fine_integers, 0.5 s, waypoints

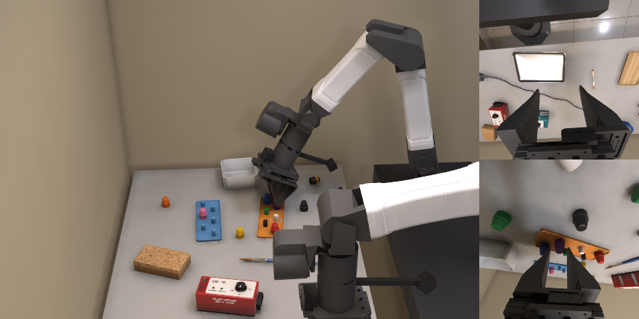R 408 -337 30, 48 11 -87, -24 97 0, 31. L 306 302 190, 1 0 -100, -2 100 0, 75. Camera 469 1142 1044, 2 -85 -52, -100 0 -4
40790,-33652,2967,-3165,26060,777,3143,30574,30158,18986,-302,31355,57,7500

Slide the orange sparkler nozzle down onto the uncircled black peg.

46777,-34395,7604,-1683,25686,430,3443,30565,30173,18986,-309,31354,57,7500
